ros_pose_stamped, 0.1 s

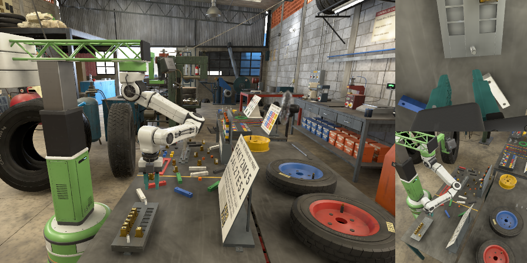R 503 -366 110, 1 -1 -100, -99 -12 -1, 32. Base. Camera 742 -1265 588, -5 97 -25, 100 5 1
pose: {position: {x: 0.5026, y: -0.3661, z: 0.1104}, orientation: {x: 0.750, y: -0.662, z: 0.005, w: 0.000}}
gripper: {position: 0.0324}
base: {forward: 0.0000, left: 0.0000, turn_left: 0.000}

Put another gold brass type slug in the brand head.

pose: {position: {x: 0.5268, y: -0.3057, z: 0.1091}, orientation: {x: 0.769, y: -0.639, z: 0.002, w: 0.001}}
